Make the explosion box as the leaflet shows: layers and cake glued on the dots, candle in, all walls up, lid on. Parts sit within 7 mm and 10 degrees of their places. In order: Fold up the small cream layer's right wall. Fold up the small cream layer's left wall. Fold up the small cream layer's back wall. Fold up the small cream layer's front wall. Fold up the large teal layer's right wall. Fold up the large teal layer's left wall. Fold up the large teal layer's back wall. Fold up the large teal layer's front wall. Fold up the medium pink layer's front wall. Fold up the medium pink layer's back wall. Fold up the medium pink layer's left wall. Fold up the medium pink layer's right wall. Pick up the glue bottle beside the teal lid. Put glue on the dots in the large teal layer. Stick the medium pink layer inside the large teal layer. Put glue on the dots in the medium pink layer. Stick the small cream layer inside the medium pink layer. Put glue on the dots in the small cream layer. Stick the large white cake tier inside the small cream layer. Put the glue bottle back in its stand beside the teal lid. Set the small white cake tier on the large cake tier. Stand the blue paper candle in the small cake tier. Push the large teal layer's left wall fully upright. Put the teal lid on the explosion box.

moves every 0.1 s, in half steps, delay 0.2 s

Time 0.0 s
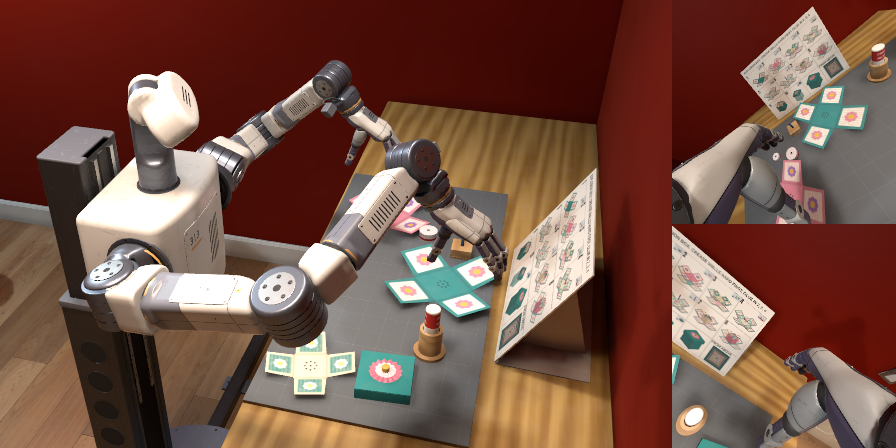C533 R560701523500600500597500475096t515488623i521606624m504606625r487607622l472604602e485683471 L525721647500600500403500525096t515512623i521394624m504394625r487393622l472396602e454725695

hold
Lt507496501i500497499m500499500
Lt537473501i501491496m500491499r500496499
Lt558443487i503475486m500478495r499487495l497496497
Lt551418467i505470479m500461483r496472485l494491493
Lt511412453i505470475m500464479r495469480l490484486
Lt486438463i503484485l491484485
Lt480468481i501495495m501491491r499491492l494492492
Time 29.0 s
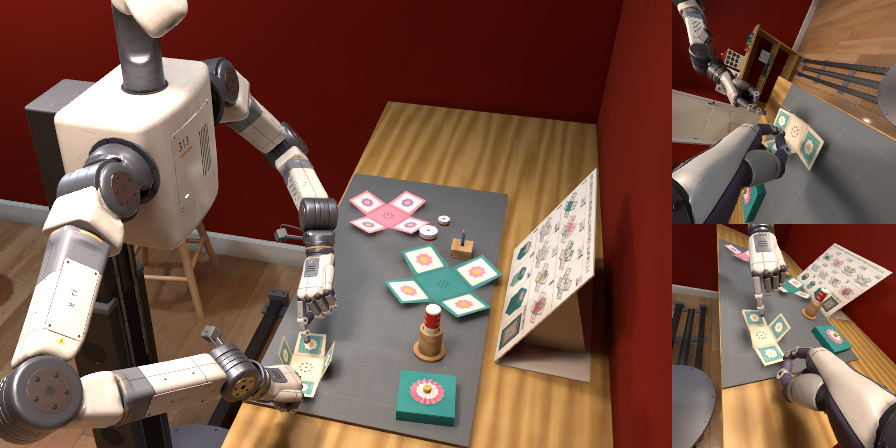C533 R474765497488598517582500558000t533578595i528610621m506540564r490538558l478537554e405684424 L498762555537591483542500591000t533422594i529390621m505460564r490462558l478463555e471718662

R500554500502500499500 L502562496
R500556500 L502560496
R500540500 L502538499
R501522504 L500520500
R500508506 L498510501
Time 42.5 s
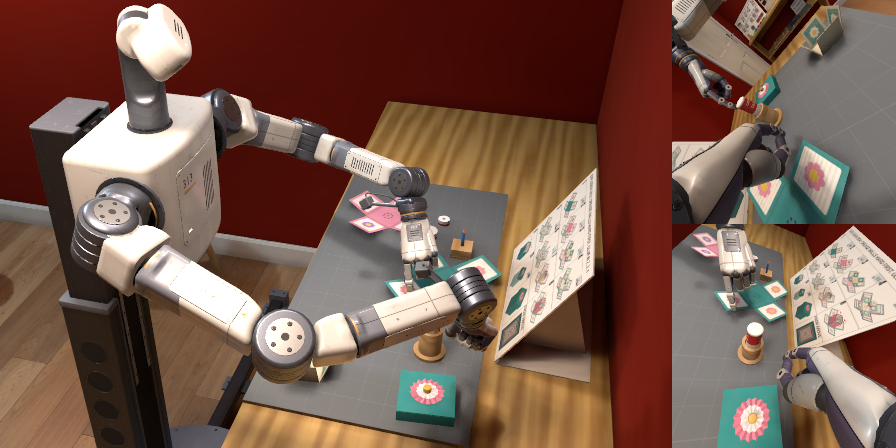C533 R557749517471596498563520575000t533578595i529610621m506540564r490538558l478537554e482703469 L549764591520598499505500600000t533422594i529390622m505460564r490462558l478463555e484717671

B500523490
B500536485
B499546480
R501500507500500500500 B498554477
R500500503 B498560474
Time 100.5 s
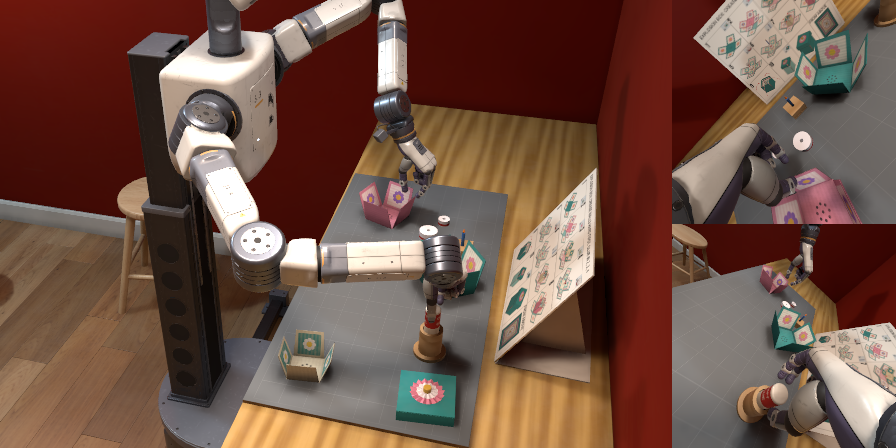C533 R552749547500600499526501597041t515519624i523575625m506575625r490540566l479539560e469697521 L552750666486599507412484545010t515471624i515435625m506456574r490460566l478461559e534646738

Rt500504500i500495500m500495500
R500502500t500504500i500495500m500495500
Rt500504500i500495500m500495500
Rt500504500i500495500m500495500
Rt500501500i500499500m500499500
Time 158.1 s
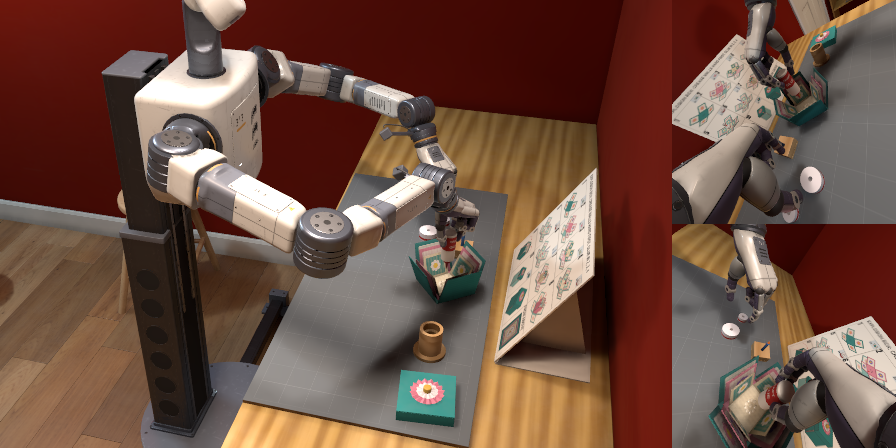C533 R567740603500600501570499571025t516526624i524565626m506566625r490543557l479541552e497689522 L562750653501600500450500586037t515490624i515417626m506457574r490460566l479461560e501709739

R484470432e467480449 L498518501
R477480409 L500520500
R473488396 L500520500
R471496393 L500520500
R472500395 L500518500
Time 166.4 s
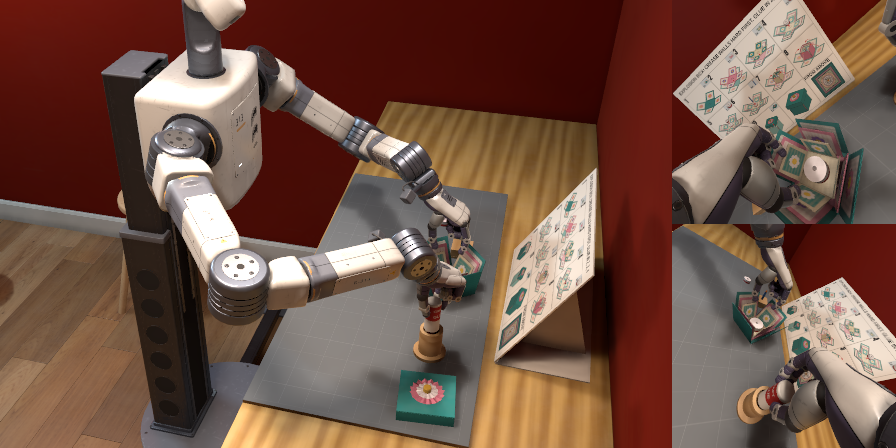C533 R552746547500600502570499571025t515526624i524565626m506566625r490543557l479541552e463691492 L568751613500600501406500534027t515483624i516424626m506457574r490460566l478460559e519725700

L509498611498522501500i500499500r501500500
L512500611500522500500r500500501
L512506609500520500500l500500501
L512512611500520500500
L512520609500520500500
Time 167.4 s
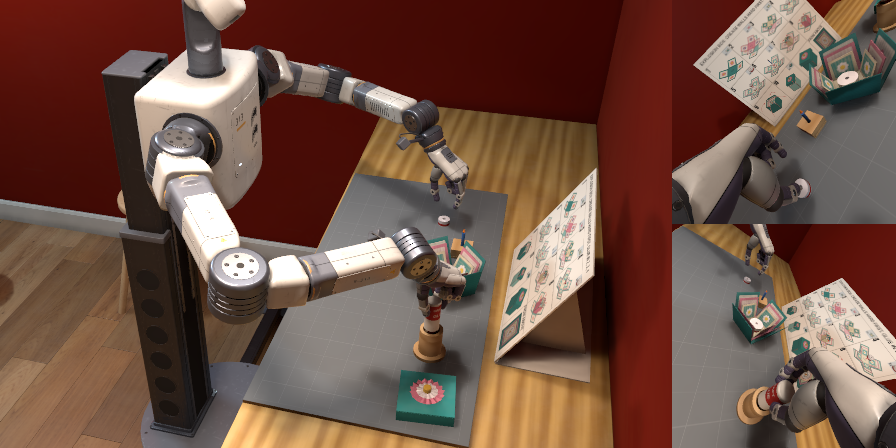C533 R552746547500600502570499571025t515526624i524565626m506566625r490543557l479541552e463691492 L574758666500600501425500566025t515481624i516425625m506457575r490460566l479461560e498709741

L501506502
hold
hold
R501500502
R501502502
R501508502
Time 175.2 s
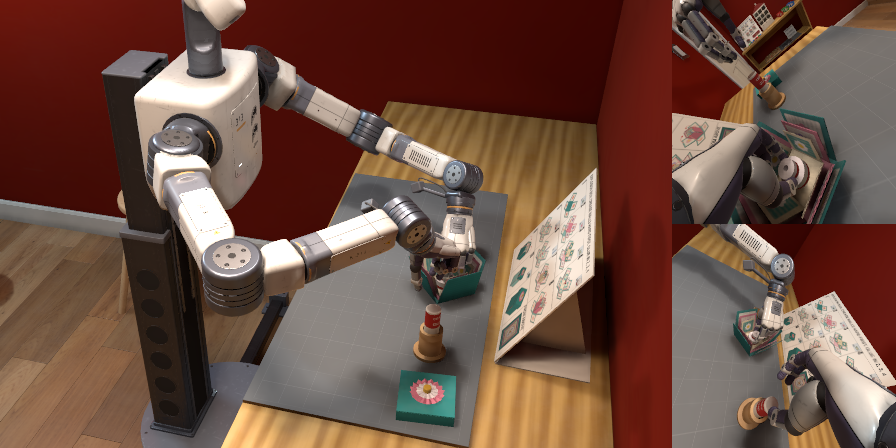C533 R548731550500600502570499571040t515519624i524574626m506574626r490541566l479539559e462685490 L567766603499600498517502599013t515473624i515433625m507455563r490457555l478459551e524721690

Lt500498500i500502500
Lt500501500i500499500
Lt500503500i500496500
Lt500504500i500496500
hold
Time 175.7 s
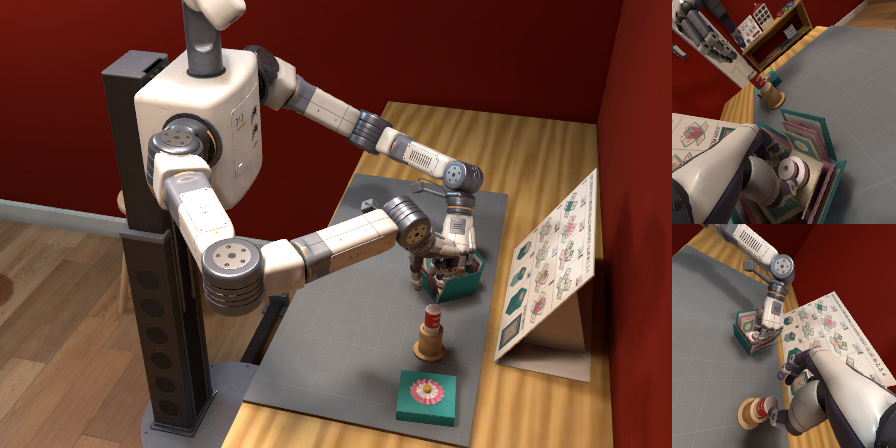C533 R548731550500600502570499571040t515519624i524574626m506574626r490541566l479539559e462685490 L567767603499600498517502599016t515475624i515431625m507455563r490457555l478459551e524722690

Li500498500m500501504r500502504l500501503
Lt500502500i500498500m500502507
Lm500502507r500502507l501502506
Lt500502500m500500506r500500504l501501504
Lm500499504r500500504l500500502
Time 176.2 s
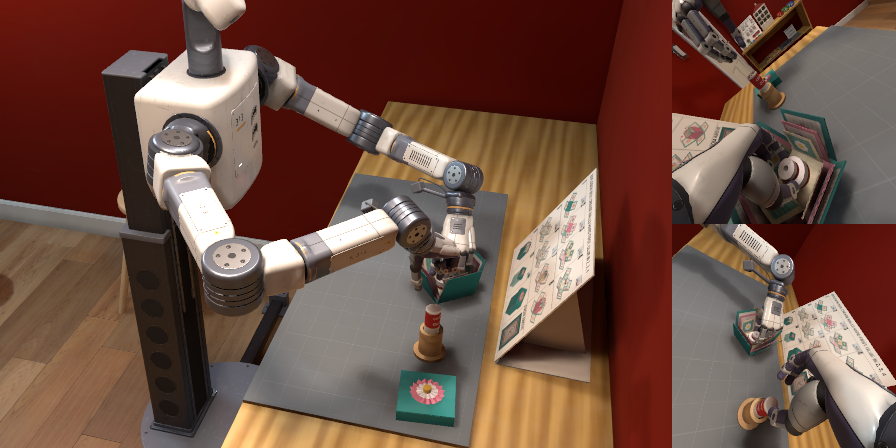C533 R548731550500600502570499571040t515519624i524574626m506574626r490541566l479539559e462685490 L567767602499600498517502599021t515478624i515427625m507457569r490459560l478460554e524722690

Lm500499503r500500502l500500502
Lr500500502
Lr500500502l501501503
L500492500l501500502
L500480500r500501501
L501458502r500501501
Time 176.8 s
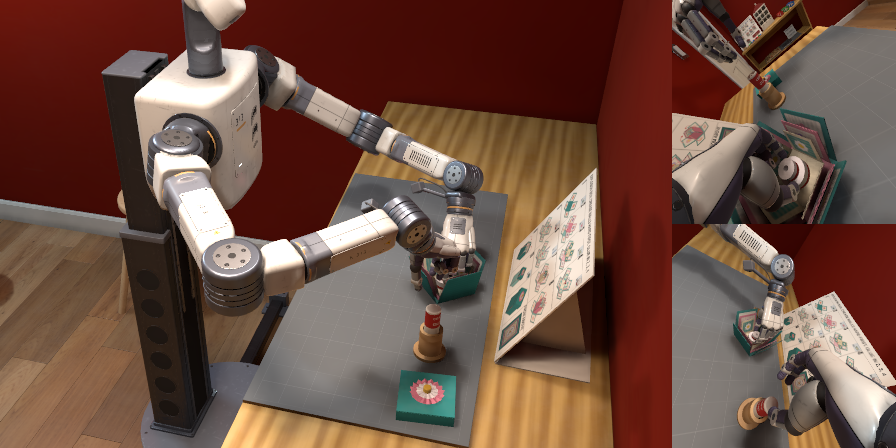C533 R548731550500600502570499571040t515519624i524574626m506574626r490541566l479539559e462685490 L567767603499600498517502599023t515480624i515427625m507456574r490459565l479461559e524722690

L501438502
L507436515t500490500i500510500
L517454538501498502500t500496500i500504500r500500499l500500499
L528472566501494502500i500503500r499500500l500501500
L537476585503494500500t500497500i500504500r500500501l500501500
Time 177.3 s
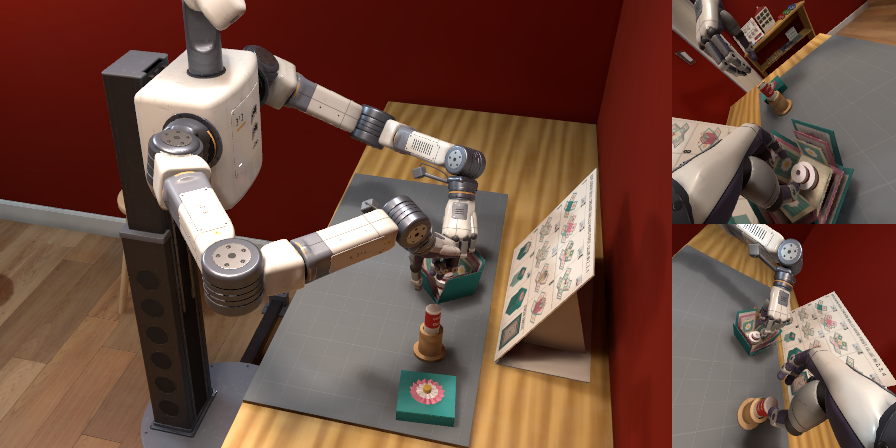C533 R548731550500600502570499571040t515519624i524574626m506574626r490541566l479539559e462685490 L568754605499600498517502599016t515475624i515431625m507456574r490460566l479461560e527717693

L542474594502494499500t500497500r500500501l500500501
R500500500 L543476595502494499500
L538484586502494499500t500498500i500503499r500500499l500499500
L530496572503494500500t501491498i501509497m500500499r500500498l500499498
L521504545t500498499i500503499m499500500r500500499l500500499e496488522
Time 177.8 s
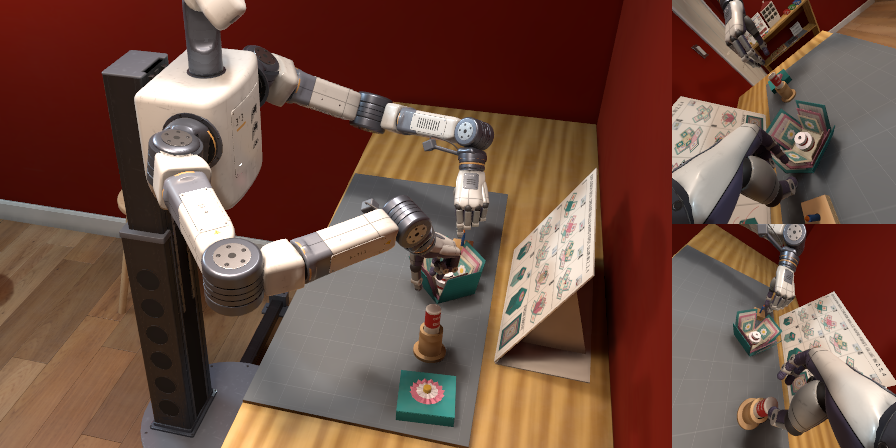C533 R548731550500600502570499571040t515519624i524574626m506574626r490541566l479539559e462685490 L578748627500600499511501599010t515472624i515436625m507456574r490460567l478461560e525712706

L510506521t501493498i501507498m500500499r500500498l501500498
Lt501490497i502510497m500500497r500500497l501500497
hold
L499498498500498500500t499506503i498491503m500500502r500500502l500500502
Lt499509503m500500502r500500502l500501502
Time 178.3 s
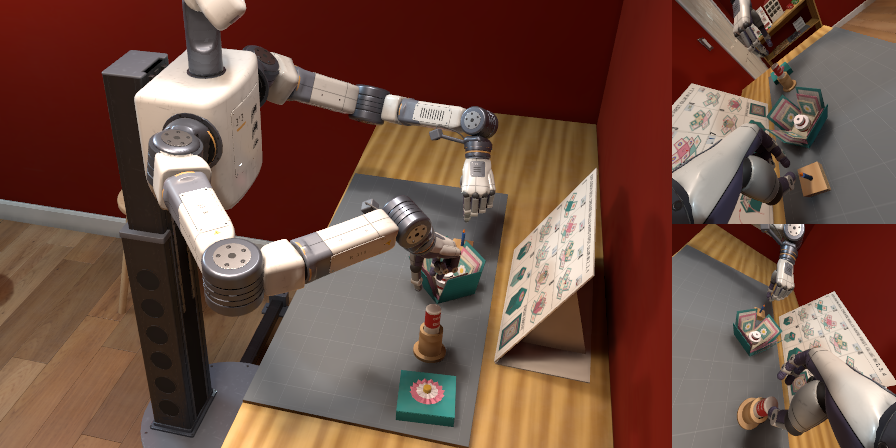C533 R548731550500600502570499571040t515519624i524574626m506574626r490541566l479539559e462685490 L582748635500600500509500600000t516461621i517448622m507456571r490460563l479461557e525711708

L500500500m500500502r500500502l500500502
L500506500m500500501r500500501l500500501
L500532500i500499500
L498556501r500500501
L498560501
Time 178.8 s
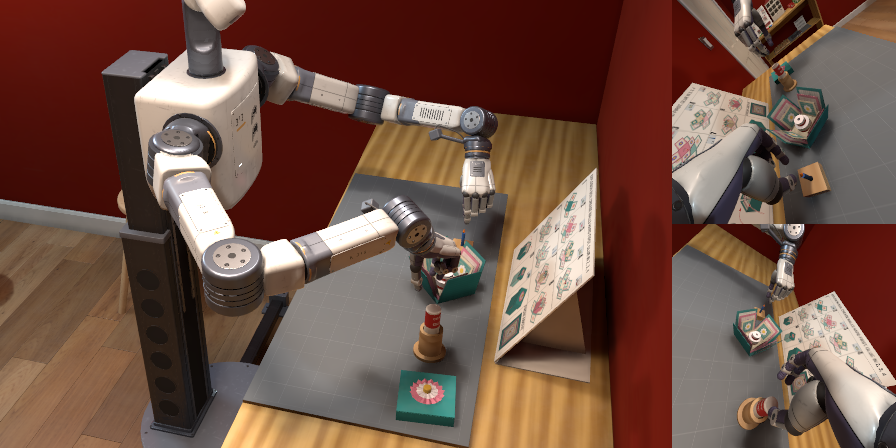C533 R548731550500600502570499571040t515519624i524574626m506574626r490541566l479539559e462685490 L582749635500600500508500600007t515469624i515437626m507456574r490460565l479461559e524712708

L500548500500500497500t500495500i501505500
L500532500
L500522500i501505500
Lt499496500i500505500
L500504500t500496500i500505500
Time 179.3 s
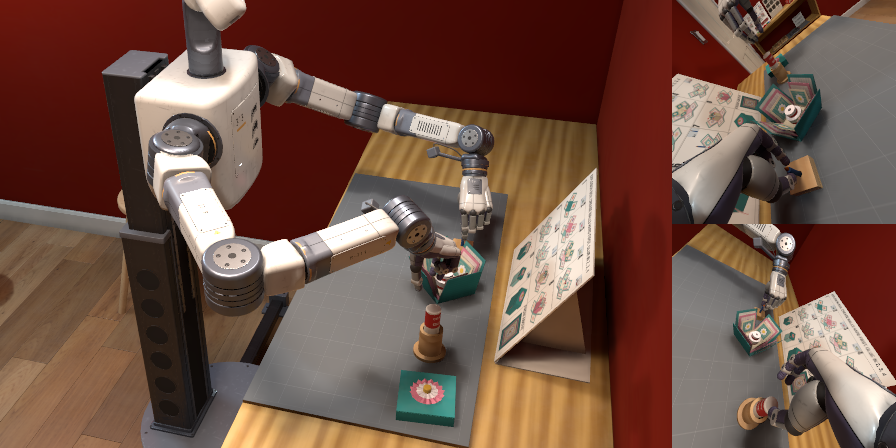C533 R548731550500600502570499571040t515519624i524574626m506574626r490541566l479539559e462685490 L581761635501600500508500600001t515465624i516441626m507456574r490460566l478461559e522716707

Lt500496500i500505500
Lt501497499i501504499m500500499r500500499
Li501504498m500500498r500499498l501500498
Lm500500497r500500497
Li500503499m500500497r500500497l500500497
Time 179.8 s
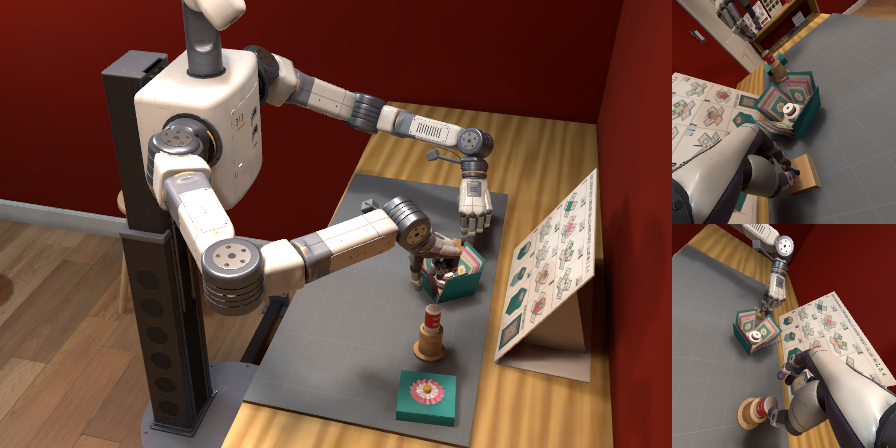C533 R548731550500600502570499571040t515519624i524574626m506574626r490541566l479539559e462685490 L581762635501600500508500600000t515464625i516444626m507456574r490460565l478461559e522716707

L500496500
L500488500
L500476500
L502464499
L500448497
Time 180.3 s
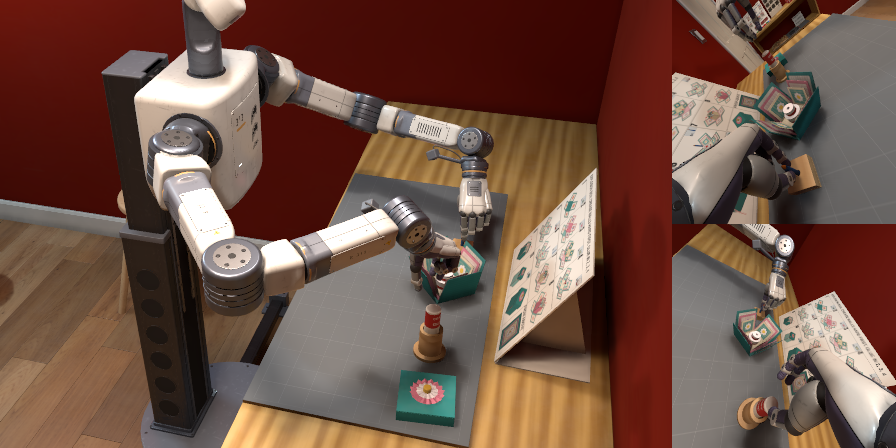C533 R548731550500600502570499571040t515519624i524574626m506574626r490541566l479539559e462685490 L581761635501600500508500600000t515464624i516444626m507456570r490460562l478461556e522716708

L498432494
L493420482
L484412463
L474422440e523472478
L466442418498500501500e522482465
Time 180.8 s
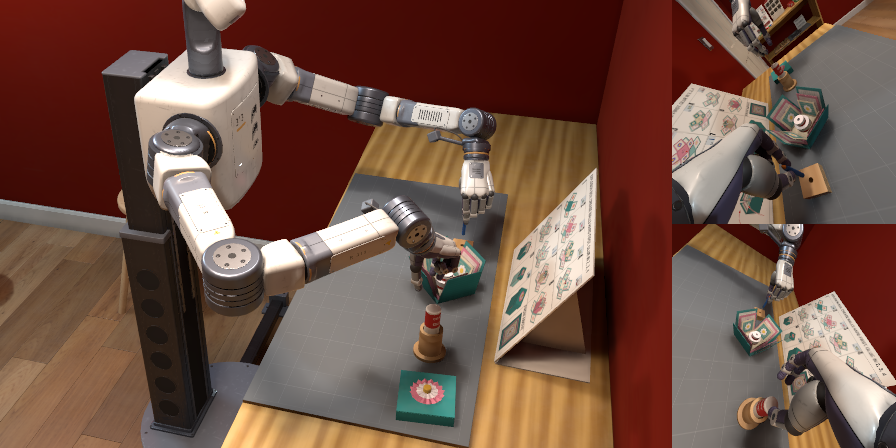C533 R548731550500600502570499571040t515519624i524574626m506574626r490541566l479539559e462685490 L581744632501600500508500600000t515464624i516444626m507456570r490460562l478461556e526710707

L460472402e520496453
L456496398
L460516408
L468528430
L480528456
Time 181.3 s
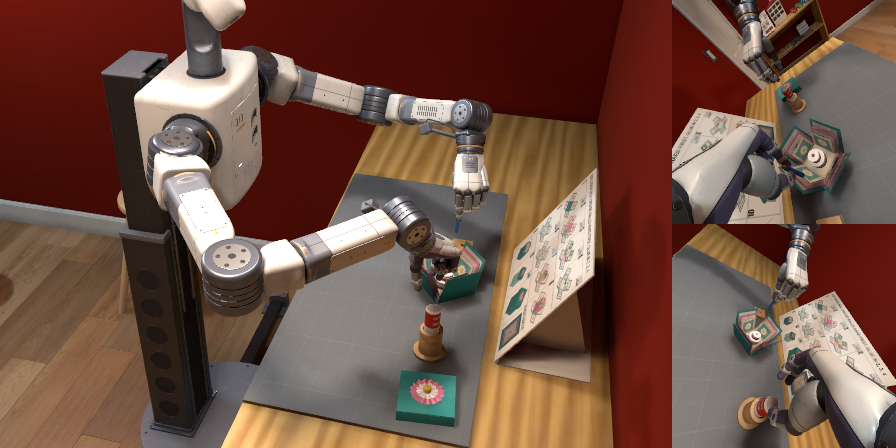C533 R548731550500600502570499571040t515519624i524574626m506574626r490541566l479539559e462685490 L571735610500600500508500600000t515464624i516444626m507456570r490460562l478461556e530709696

L493514482
L499504496
Lt499497499m500500499r500499499l501499499
hold
L501506502
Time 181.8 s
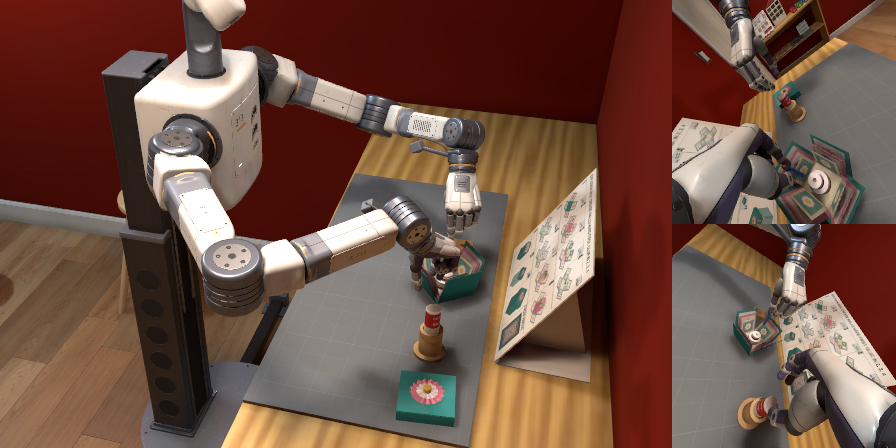C533 R548731550500600502570499571040t515519624i524574626m506574626r490541566l479539559e462685490 L567739602500600499508501600000t515464624i516444626m507456570r490460562l478461556e530711692

L500530503496500498500
L501554504493500498500
L500558503494500500500
L500546500
L499532498
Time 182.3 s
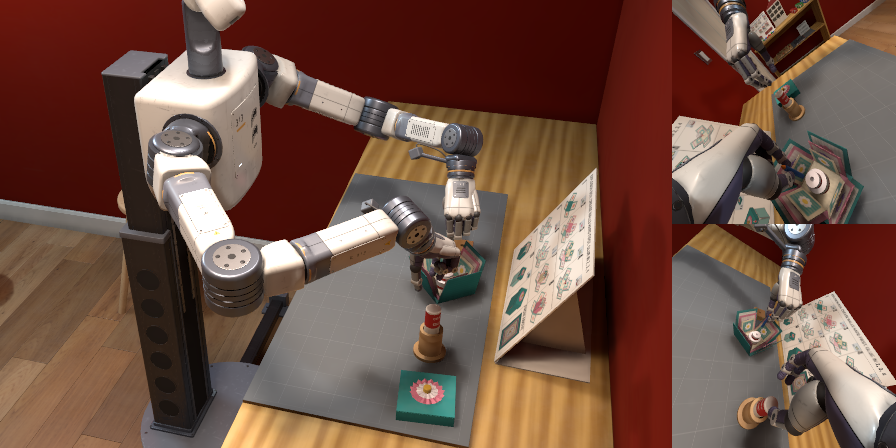C533 R548731550500600502570499571040t515519624i524574626m506574626r490541566l479539559e462685490 L568746603501600497508503600000t514464624i516444626m507456569r490459561l479460555e527716694

L499522498
L500510500
hold
hold
L500502500498500501500
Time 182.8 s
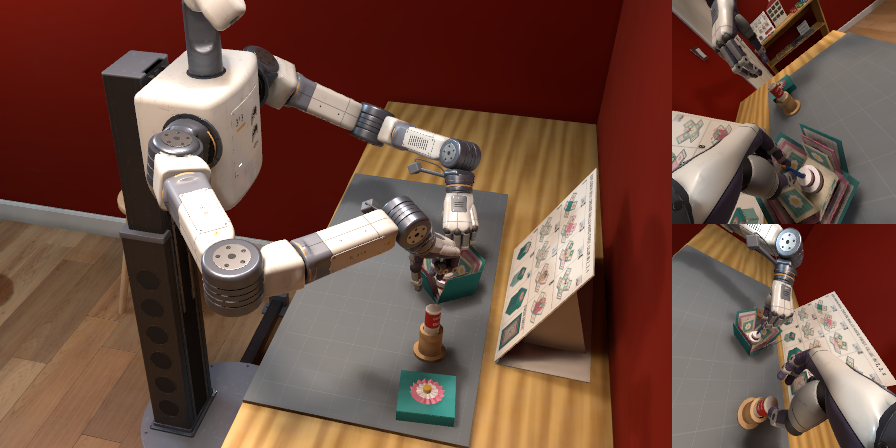C533 R548731550500600502570499571040t515519624i524574626m506574626r490541566l479539559e462685490 L568753602501600496508504600000t514464624i516444626m507456569r490459561l479460555e526718694

L500502500497500503500
L500506500
L500510500
L500516500t502497499i501503498
L500520500
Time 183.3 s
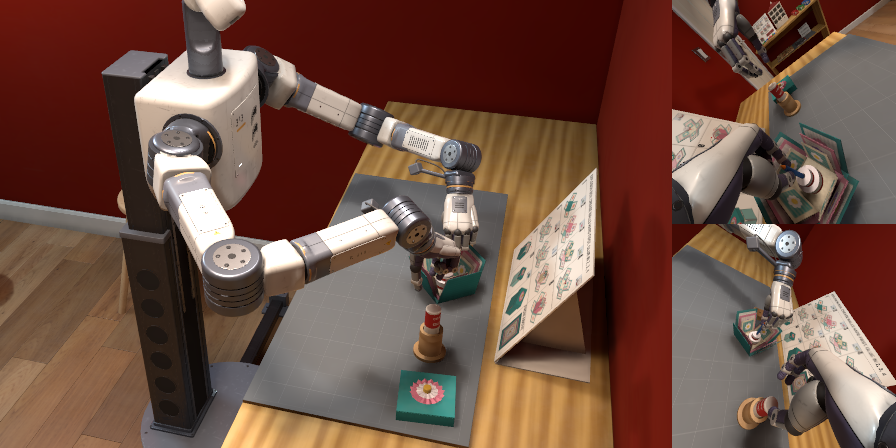C533 R548731550500600502570499571040t515519624i524574626m506574626r490541566l479539559e462685490 L568754602500600495508505600000t514464624i516444626m507456569r490459561l479460555e526719694

L500520500
L500516500
L500510500
hold
hold
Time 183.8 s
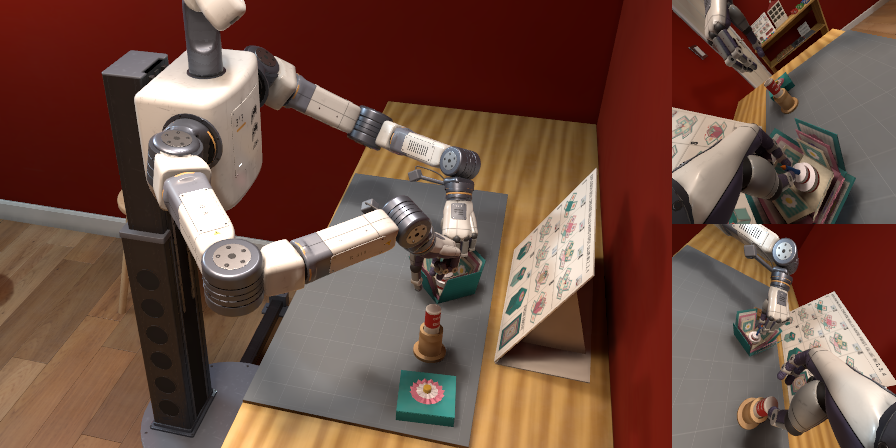C533 R548731550500600502570499571040t515519624i524574626m506574626r490541566l479539559e462685490 L568758602500600495508505600000t515464624i517444625m507456569r490459561l479460555e525720693

hold
hold
L500500500501500502500
L500500500503500500500
L502500499507500499500
L502500499509500498500
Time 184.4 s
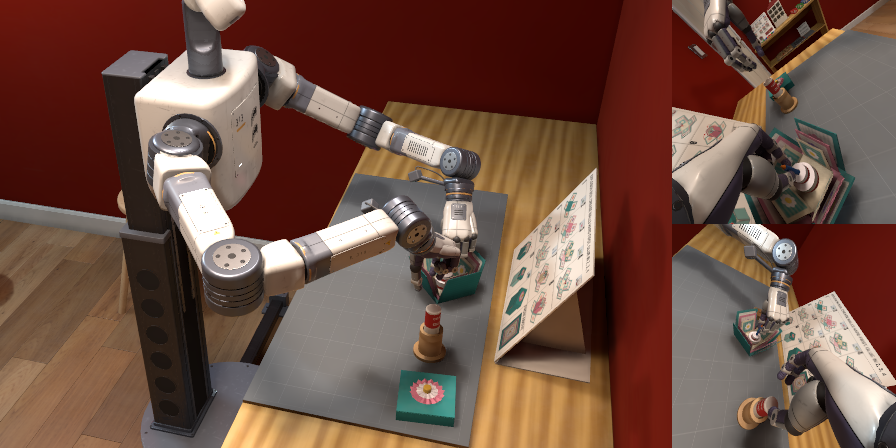C533 R548731550500600502570499571040t515519624i524574626m506574626r490541566l479539559e462685490 L567758602499600496508505600000t516464624i517444625m507456569r490459561l479460555e525720693

L502500499509500498500
hold
hold
hold
L499500498
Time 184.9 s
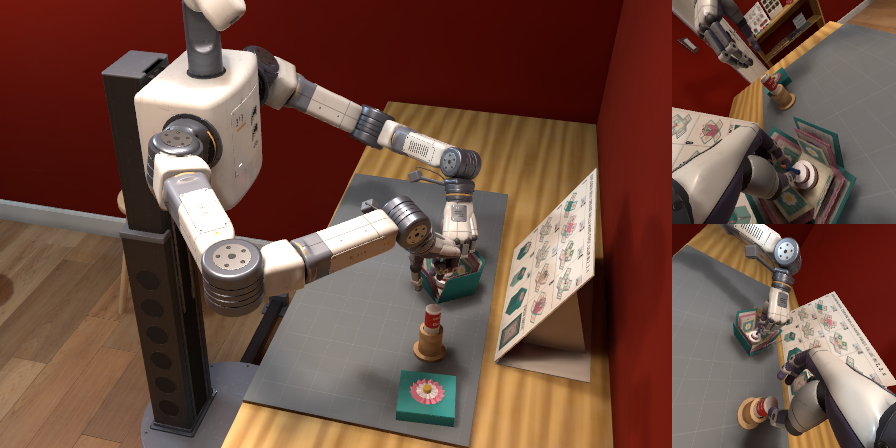C533 R548731550500600502570499571040t515519624i524574626m506574626r490541566l479539559e462685490 L568758603501600501508499600000t516464624i517444625m507456569r490459561l479460555e526719692

L500500497
L500502497
L502504499
L500506500
L500508500
hold
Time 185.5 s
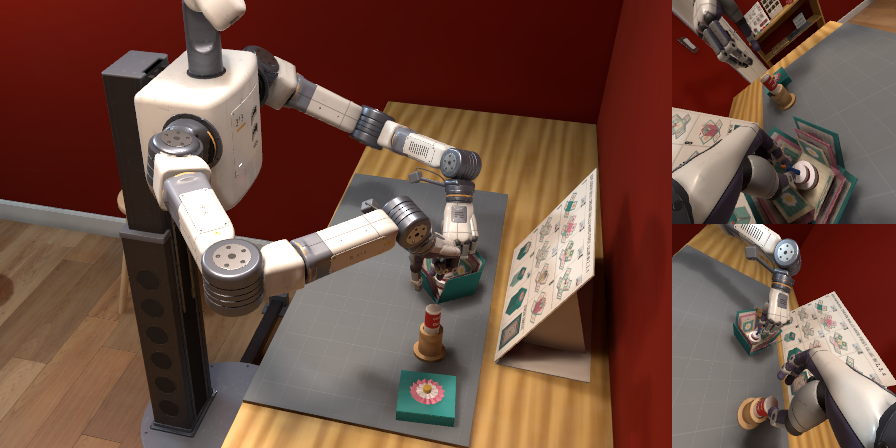C533 R548731550500600502570499571040t515519624i524574626m506574626r490541566l479539559e462685490 L568759602501600501508499600000t516464624i517444625m507456569r490459561l479460555e526719691

hold
L500500500
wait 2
L498508501
L498514501
L500518500
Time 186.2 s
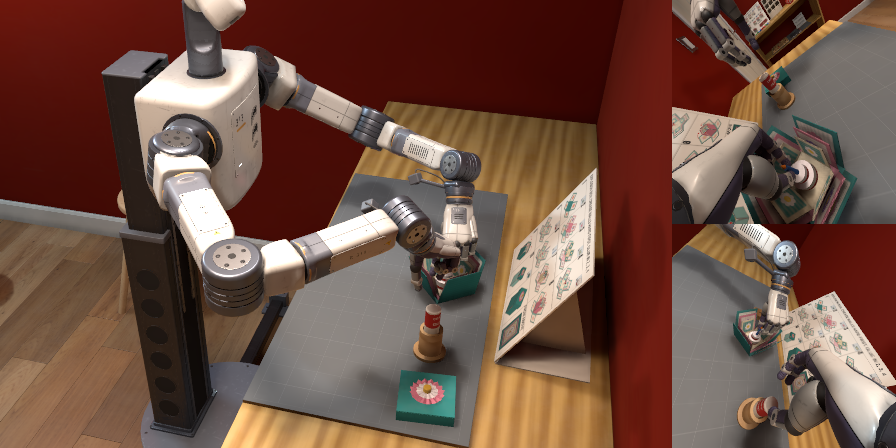C533 R548731550500600502570499571040t515519624i524574626m506574626r490541566l479539559e462685490 L568760602501600501508499600000t516464624i517444625m507456569r490459561l479460555e526720691

L502514499
L500508500
hold
hold
Lt500498500i500501500
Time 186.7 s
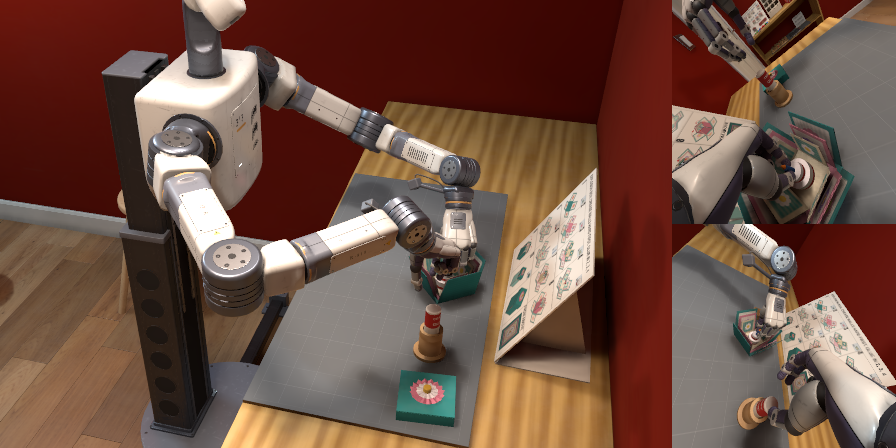C533 R548731550500600502570499571040t515519624i524574626m506574626r490541566l479539559e462685490 L568763602501600501508499600000t516464624i517444625m507456569r490459561l479460555e525721691

Lt499500500i500501500
Lt500502500i500498500
L500502500t500503500i500497500
hold
Li499497500m500500501r500500501l500500501
Lt500501500
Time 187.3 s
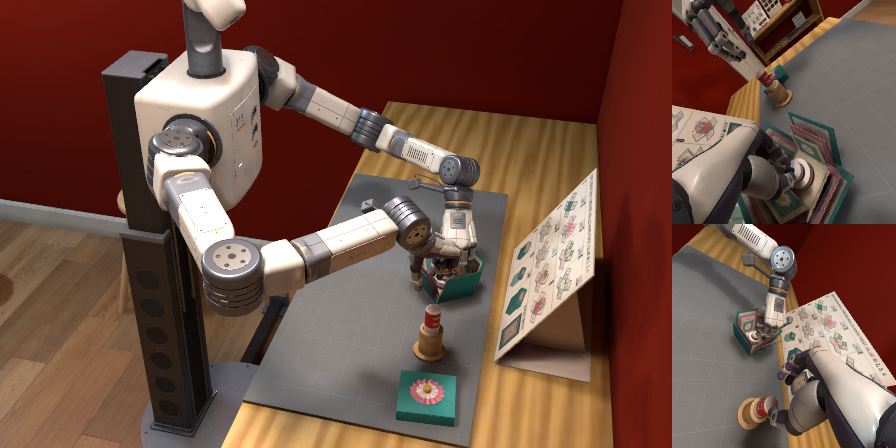C533 R548731550500600502570499571040t515519624i524574626m506574626r490541566l479539559e462685490 L568763602501600501508499600002t515466624i517442625m507456569r490459561l479460555e525721691

Li499498500
Lm500500501r500500501
Li500499500
hold
hold
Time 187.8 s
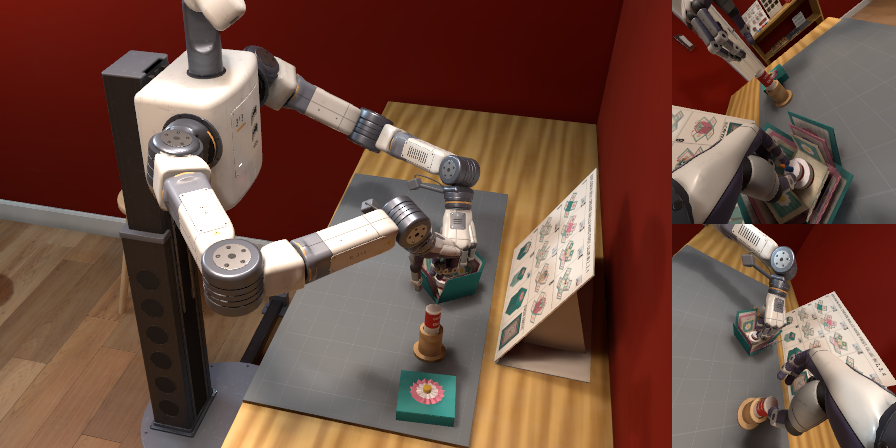C533 R548731550500600502570499571040t515519624i524574626m506574626r490541566l479539559e462685490 L568763602501600501508499600004t515467624i516440625m507456571r490459563l479460556e525721691

hold
R494502527500498500500t500512500i500487500m500488500 L500486500
R486504554499496498500m500487500e514498507 L500472500
R480514578499494498500t500512500i500491500m500488500e523498512 L501460502m500500501r500500501l500501501
R478526588t500504500i500495500 L504458502500498500500t500499500i500499500m499500503r500501503l500501503
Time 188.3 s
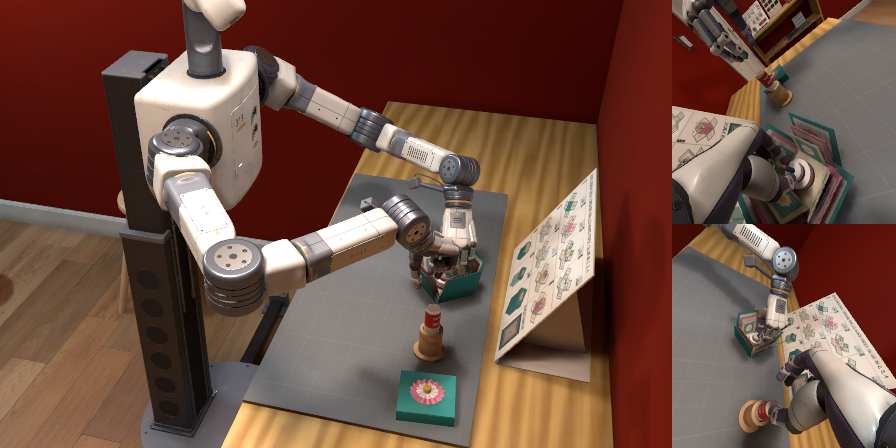C533 R547732555500600502569499572022t515528625i524565626m506565626r490541566l479539559e463685491 L568760602501600501508499600004t515467624i516440625m507456571r490459563l479460556e525720691

R475536593498496501500i500498500m500499500 L522456510500490500500t500495499i500503499m499500502r500500502
R475540593498494501500t500503499i499496499m500497499 L545456519500482500500t500499500i500498500m500500502r500500502
R476540592500494500500t500501500i500499500m500500499 L572458531500476500500t500496499i500503500
R480542589500496500500 L587466536498476501500t501492497i501507498m500500497r500500497l500499498e520464499
R482540574499496498500i500501500m500501500 L581480536498476501500t501488496i502512496l501500497
